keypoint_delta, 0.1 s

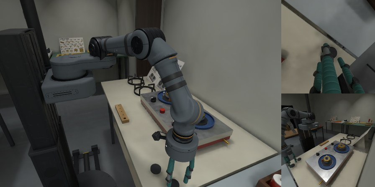R 135 539 377, 0 100 1, 20 1 -98, 60. Base. Camera 588, 0 45 89, 100 -1 0

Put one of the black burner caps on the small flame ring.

R494505494501501498500499498 B500500500
